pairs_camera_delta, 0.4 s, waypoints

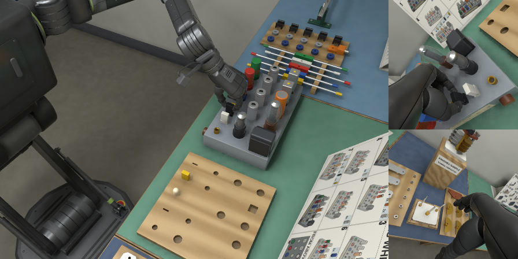R -325 282 496, 1 64 77, 72 53 -45, 96, tips 15 -12 123, 21 106 124, 4 106 125, -13 107 122, -28 104 102. L 102 -67 1001, 8 51 86, -88 -37 30, 7, tips 15 -30 124, 15 -60 125, 6 -45 62, -11 -43 56, -22 -42 51. Base. Camera 807, -1 -64 -77

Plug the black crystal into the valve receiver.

R: position x=+0 y=+0 z=+0 | L: position x=+1 y=+3 z=+3 rotation rx=-0.5 ry=+0.0 rz=-0.1 grip=-7 thumb thumb_x=+2 thumb_y=-21 thumb_z=-7 index index_x=+3 index_y=+20 index_z=-8 middle middle_x=+0 middle_y=+0 middle_z=+0 ring ring_x=+0 ring_y=+0 ring_z=+0 little little_x=+1 little_y=+1 little_z=+1 | base forward=+0 left=+0 turn_left=+0.0
